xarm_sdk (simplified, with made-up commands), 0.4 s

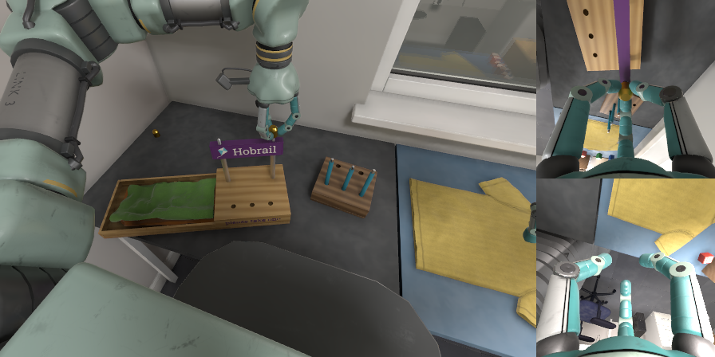R 347 -308 250, 0 0 -100, -17 -99 0, 44, tips 0 -30 147, 26 15 147, -26 15 147. L 479 149 215, 0 0 -100, 61 79 0, 14, tips 0 14 146, 14 -7 146, -14 -7 146. Base. Head 19 52. Camera 96 24 558, 58 21 -79, 33 -94 0
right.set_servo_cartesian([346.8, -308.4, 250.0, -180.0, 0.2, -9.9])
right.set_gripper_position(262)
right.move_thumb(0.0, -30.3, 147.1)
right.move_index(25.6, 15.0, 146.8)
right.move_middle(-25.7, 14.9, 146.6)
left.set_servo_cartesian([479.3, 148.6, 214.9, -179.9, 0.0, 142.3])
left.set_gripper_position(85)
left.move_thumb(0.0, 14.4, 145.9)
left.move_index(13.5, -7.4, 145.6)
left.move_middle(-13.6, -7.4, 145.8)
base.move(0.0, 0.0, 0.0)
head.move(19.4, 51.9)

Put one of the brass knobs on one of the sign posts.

right.set_servo_cartesian([346.7, -308.3, 250.1, -180.0, 0.3, -9.9])
right.set_gripper_position(263)
right.move_thumb(0.0, -30.4, 147.1)
right.move_index(25.7, 15.2, 146.7)
right.move_middle(-25.8, 15.0, 146.6)
left.set_servo_cartesian([478.8, 148.2, 191.6, -180.0, 0.1, 142.3])
left.set_gripper_position(0)
left.move_thumb(0.0, 3.5, 140.5)
left.move_index(0.8, -0.3, 138.6)
left.move_middle(0.2, 0.2, 137.8)
base.move(0.0, -0.1, 0.0)
